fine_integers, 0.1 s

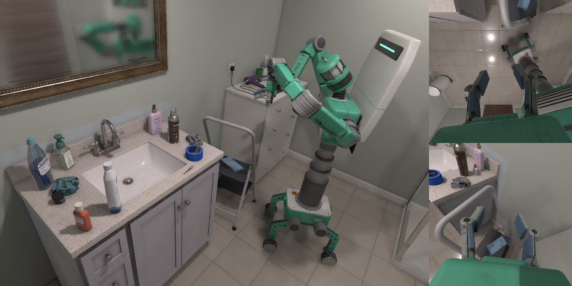R 520 -115 1123, 90 12 -42, 13 -99 0, 60. L 436 144 1184, 0 0 -100, -26 -97 0, 48. Base. Camera 502 1541 1742, 14 -84 -53, -98 -20 7
52033,-11521,112298,-25816,-1702,-16495,5964,43577,14399,118427,31143,-4123,-9,4810,0,0,0

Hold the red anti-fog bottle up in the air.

52057,-11443,112311,-25826,-1702,-16495,5964,43594,14483,118421,31143,-4123,-9,4810,1596,4719,-128
